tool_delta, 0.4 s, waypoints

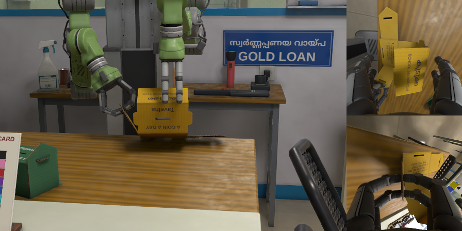R -143 353 1429, 52 81 -27, 86 -49 17, 0, tips 18 -10 130, 18 4 129, -18 4 128, -18 -11 129. L -6 267 1325, 0 100 9, 1 9 -100, 126, tips 18 74 146, 18 -74 146, -18 -74 146, -18 74 147. Base. Camera 442, 0 25 97, 100 1 0

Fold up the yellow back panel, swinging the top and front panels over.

R509503494500488493500t500515489i500480485m500479484r500521485 L500484511507499500500t500500500i500499500m500500500r500500500 B500500500
